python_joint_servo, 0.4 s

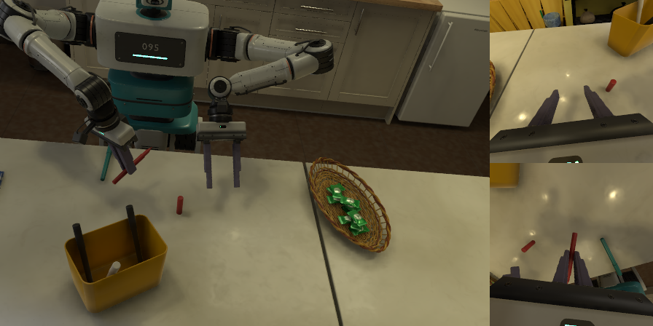R joints 118 16 -120 78 -41 71 -94, 482 -22 990, -15 27 -95, -65 -75 -11, 12. L joints 118 52 -120 133 -129 75 -82, 505 231 976, 70 11 -71, 16 -99 0, 64. Torso joints 331. Camera 1456 103 1855, -76 14 -64, 6 99 15
right.servo_j([2.067, 0.285, -2.087, 1.361, -0.711, 1.243, -1.633])
right.gripper.move(0.012)
left.servo_j([2.061, 0.914, -2.091, 2.326, -2.249, 1.304, -1.435])
left.gripper.move(0.064)
torso.move(0.331)

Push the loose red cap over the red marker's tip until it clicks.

right.servo_j([1.968, 0.450, -2.058, 1.265, -0.607, 1.279, -1.674])
right.gripper.move(0.010)
left.servo_j([1.964, 0.573, -2.006, 2.257, -2.217, 1.429, -1.191])
